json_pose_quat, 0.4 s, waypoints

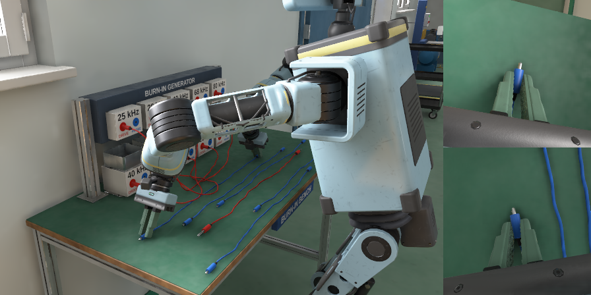R 442 -271 16, 0 -51 -86, -100 0 0, 11. L 440 425 17, 1 50 -86, 100 -2 0, 11. Base. Camera -240 1129 624, 49 -80 -35, -85 -52 0
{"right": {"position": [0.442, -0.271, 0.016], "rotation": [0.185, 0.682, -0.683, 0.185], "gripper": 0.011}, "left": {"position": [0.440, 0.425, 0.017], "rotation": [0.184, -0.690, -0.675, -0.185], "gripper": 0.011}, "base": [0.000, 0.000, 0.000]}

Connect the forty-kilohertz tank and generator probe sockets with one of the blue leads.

{"right": {"position": [0.346, -0.262, 0.136], "rotation": [0.174, 0.800, -0.539, 0.198], "gripper": 0.000}, "left": {"position": [0.348, 0.415, 0.118], "rotation": [0.161, -0.809, -0.537, -0.179], "gripper": 0.000}}
